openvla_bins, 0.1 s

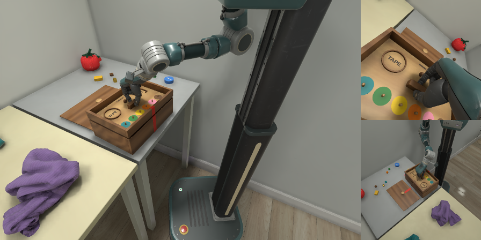R -179 -70 724, -3 75 66, -88 -34 34, 3, tips 15 33 124, 16 58 125, 6 45 63, -10 43 56, -22 41 51. Base. Camera 550, 3 -74 -67

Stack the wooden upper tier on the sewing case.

128 129 129 128 128 128 1 128 128 128 128 128 128 128 128 128 128 128 128 128 128 128 128 128 128
